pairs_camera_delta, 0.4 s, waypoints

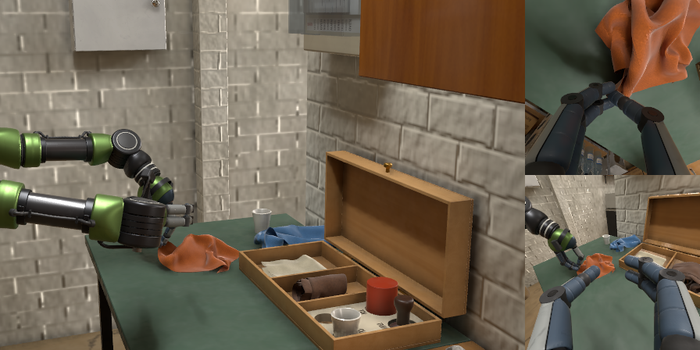R -176 73 1371, 40 0 92, 91 9 -40, 34, tips 0 -26 145, 12 25 147, -12 25 146. L -239 154 1644, 12 98 18, 92 -4 -39, 0, tips 0 2 144, 12 -5 147, -12 -1 145. Base. Camera 586, 0 -97 -23

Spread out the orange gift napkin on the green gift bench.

R: position x=+0 y=+0 z=+0 grip=+1 thumb thumb_x=+0 thumb_y=+0 thumb_z=+0 index index_x=+0 index_y=+0 index_z=+0 middle middle_x=+0 middle_y=+0 middle_z=+0 | L: position x=+15 y=-55 z=-9 rotation rx=-2.3 ry=-0.1 rz=-6.6 grip=+1 thumb thumb_x=+0 thumb_y=-21 thumb_z=-13 index index_x=+0 index_y=+20 index_z=-10 middle middle_x=+0 middle_y=+16 middle_z=-9 | base forward=+0 left=+0 turn_left=+0.0
